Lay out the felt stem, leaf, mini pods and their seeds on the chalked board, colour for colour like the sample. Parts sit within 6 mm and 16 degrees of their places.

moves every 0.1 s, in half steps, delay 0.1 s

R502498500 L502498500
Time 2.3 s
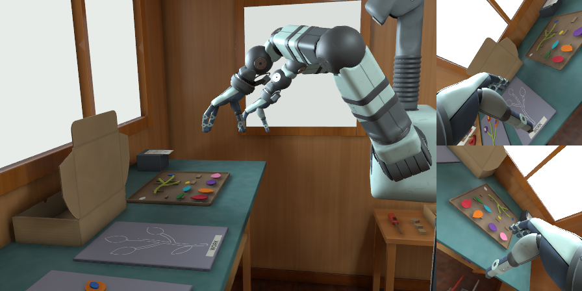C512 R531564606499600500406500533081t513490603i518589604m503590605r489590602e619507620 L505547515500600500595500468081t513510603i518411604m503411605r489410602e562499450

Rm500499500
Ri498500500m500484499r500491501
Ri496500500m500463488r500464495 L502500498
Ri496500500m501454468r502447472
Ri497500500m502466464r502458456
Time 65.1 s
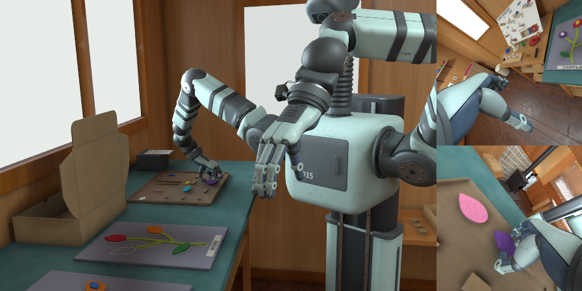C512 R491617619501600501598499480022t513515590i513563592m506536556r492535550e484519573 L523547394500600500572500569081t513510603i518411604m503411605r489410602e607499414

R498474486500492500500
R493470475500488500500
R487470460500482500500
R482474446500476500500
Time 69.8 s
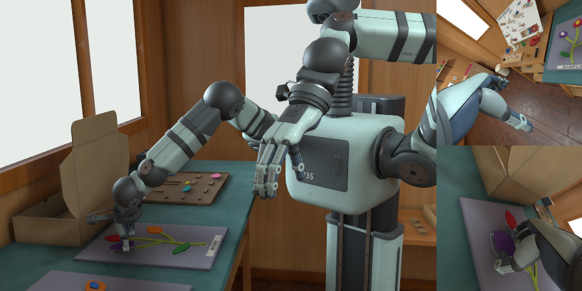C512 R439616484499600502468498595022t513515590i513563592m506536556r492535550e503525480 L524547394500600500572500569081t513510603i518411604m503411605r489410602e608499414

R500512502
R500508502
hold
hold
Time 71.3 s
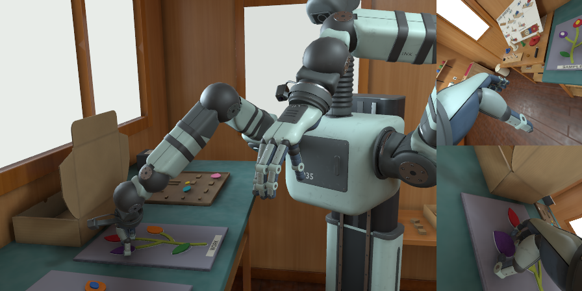C512 R439618484499600502468498595030t512510591i513569592m506536559r492534553e502526480 L524547394500600500572500569081t513510603i518411604m503411605r489410602e608499414

R505488503m500500503r500500502
R508478509
R516470520r500500501
R526466532e508458523
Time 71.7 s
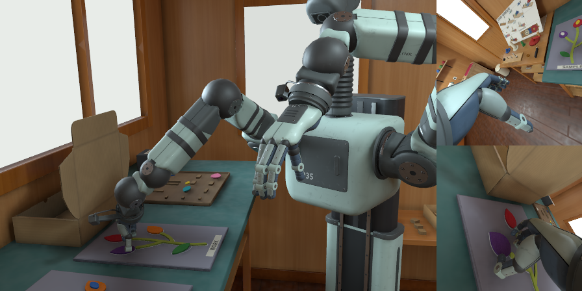C512 R440615485499600502468498595030t512510591i513569592m506536562r492534555e504523480 L524547394500600500572500569081t513510603i518411604m503411605r489410602e608499414

R535468551500496500500e502446536
R541472568500494500500
R543478584500492500500
R544482596500492498500
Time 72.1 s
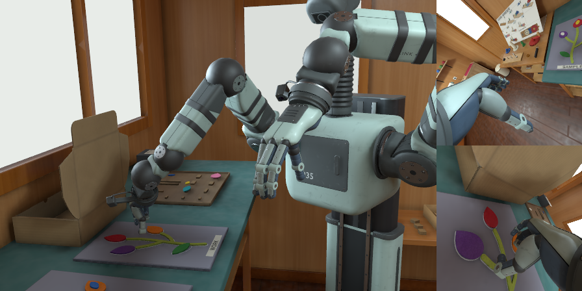C512 R449608500498600501464498593030t512510591i513569592m506536562r492534555e508509489 L524547394500600500572500569081t513510603i518411604m503411605r489410602e608499414

R537486603500490498500
R529490607500488500500
R521492608500486500500
R513494609500484500500
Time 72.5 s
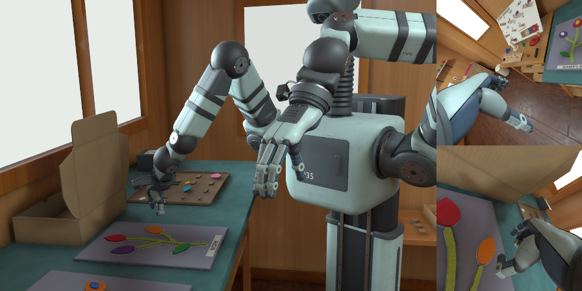C512 R455606523499600501455499589030t512510591i513569592m506536562r492534555e509501498 L524547394500600500572500569081t513510603i518411604m503411605r489410602e608499414

R504496611502484500500e476488539
R496498613502482500500e465494545
R487500610500480500500e456492563
R480502607500480500500
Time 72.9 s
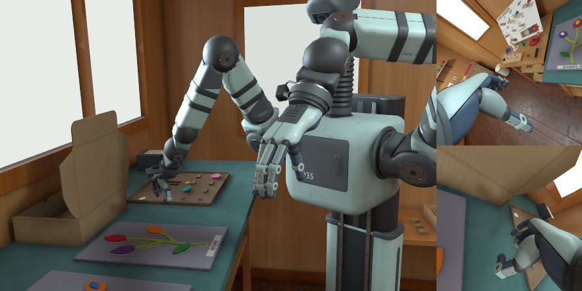C512 R454605547499600501443498582030t512510591i513569592m506536562r492534555e502498510 L524547394500600501572500569081t513510603i518411604m503411605r489410602e608499414

R470504605500480500500
R463504600500478500500
R456508597502474500500
R451512592502472500500
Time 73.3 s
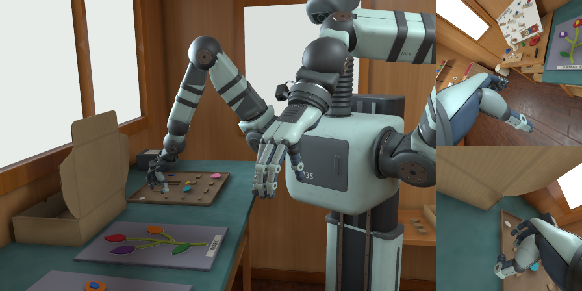C512 R447606567499600501432499573030t512510591i513569592m506536562r492534555e494497527 L524547394500600500572500569081t513510603i518411604m503411605r489410602e608499414

R453516577502474500500e465528563
R458518560502476500500e465532541
R468522538500478500500e470530536
R481522520500484500500e479524532
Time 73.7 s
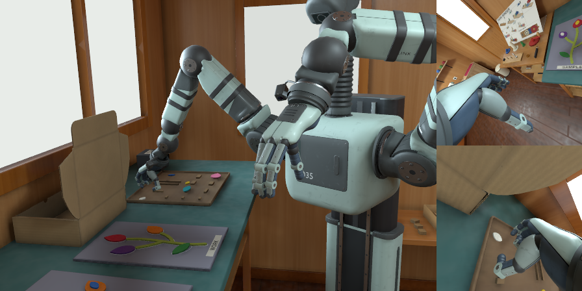C512 R436610583499600502419498559030t512510591i513569592m506536562r492534555e487503543 L523547394500600500572500569081t513510603i518411604m503411605r489410602e608499414

R495512509500492502500e491512516
R502502502500496502500
hold
hold
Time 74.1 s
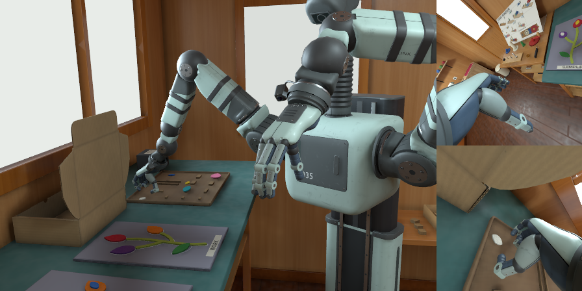C512 R435613585499600502416498554030t512510591i513569592m506536562r492534555e484506547 L524547394500600500572500569081t513510603i518411604m503411605r489410602e608499414

hold
hold
R502498498
R504498497
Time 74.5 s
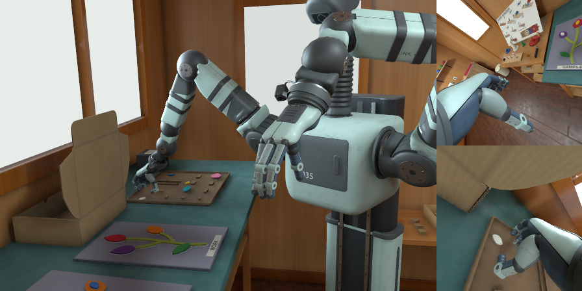C512 R434613584499600502416498554030t512510591i513569592m506536562r492534555e484506547 L523547394500600500572500569081t513510603i518411604m503411605r489410602e608499414

hold
hold
hold
R491502497t501503500i500496500
R483506495498502502500t501507500i500495500
